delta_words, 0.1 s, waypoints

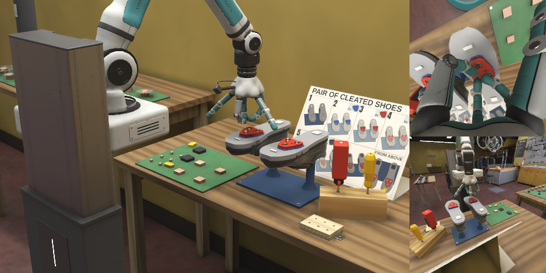R 120 582 1689, 0 100 0, 52 0 86, 14, tips 0 -15 132, 113 -37 129, 9 12 133, -9 12 133, -113 -37 129. Base. Camera 809, -1 35 94, 100 2 0

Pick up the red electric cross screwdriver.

R left 1 up 4 tipaway 0t500501500i500500500m501501500r500500500l500500500 B500500500
